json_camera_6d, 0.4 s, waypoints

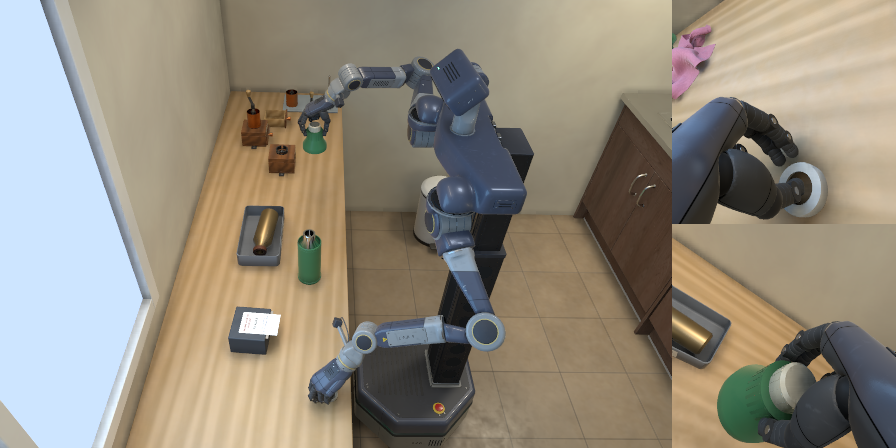R -74 -324 1808, -3 74 68, -100 -7 3, 50, tips 15 15 124, 24 80 126, 6 80 126, -10 43 56, -22 42 51. L -34 475 1442, -4 74 67, 87 -31 39, 19, tips 15 -30 125, 24 -64 125, 6 -64 126, -10 -40 66, -21 -39 60. Base. Camera 1346, 3 -74 -67
{"right": {"position": [-0.074, -0.324, 1.808], "rotation": [-0.073, 0.672, -0.737, -0.997, -0.073, 0.032], "gripper": 0.050, "thumb": [0.015, 0.015, 0.124], "index": [0.024, 0.080, 0.126], "middle": [0.006, 0.080, 0.126], "ring": [-0.010, 0.043, 0.056], "little": [-0.022, 0.042, 0.051]}, "left": {"position": [-0.034, 0.475, 1.442], "rotation": [-0.498, -0.597, 0.629, 0.866, -0.313, 0.389], "gripper": 0.019, "thumb": [0.015, -0.030, 0.125], "index": [0.024, -0.064, 0.125], "middle": [0.006, -0.064, 0.126], "ring": [-0.010, -0.040, 0.066], "little": [-0.021, -0.039, 0.060]}, "base": [0.000, 0.000, 0.000]}

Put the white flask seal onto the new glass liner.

{"right": {"position": [-0.073, -0.325, 1.808], "rotation": [-0.073, 0.671, -0.738, -0.997, -0.073, 0.033], "gripper": 0.035, "thumb": [0.018, 0.056, 0.110], "index": [0.022, 0.058, 0.121], "middle": [0.006, 0.060, 0.120], "ring": [-0.010, 0.043, 0.056], "little": [-0.022, 0.042, 0.051]}, "left": {"position": [-0.034, 0.478, 1.444], "rotation": [-0.500, -0.596, 0.629, 0.865, -0.312, 0.392], "gripper": 0.017, "thumb": [0.015, -0.032, 0.125], "index": [0.024, -0.062, 0.125], "middle": [0.006, -0.061, 0.126], "ring": [-0.010, -0.040, 0.066], "little": [-0.021, -0.039, 0.059]}, "base": [0.000, 0.000, 0.000]}
